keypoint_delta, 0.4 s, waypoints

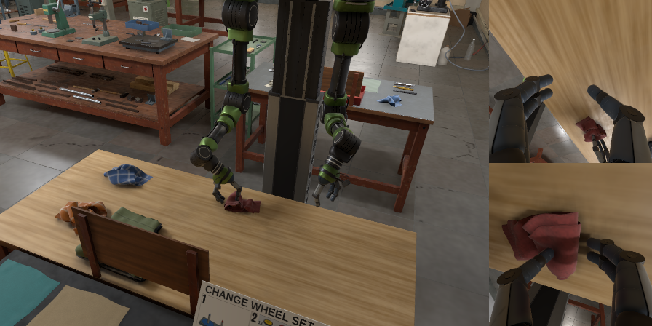R -34 1005 1316, 24 97 -4, -96 24 16, 49, tips 0 -34 145, 12 32 146, -12 32 146. L 327 859 1132, 0 100 0, -78 0 -62, 52, tips 0 35 145, 12 -34 146, -12 -35 146. Base. Camera 1832, 2 53 85, 100 -3 0

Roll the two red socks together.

R505502500488503500516497496t500508500i500491500m500493500 L500500500503500502496500497t500500500i500500500m500500500 B500500500
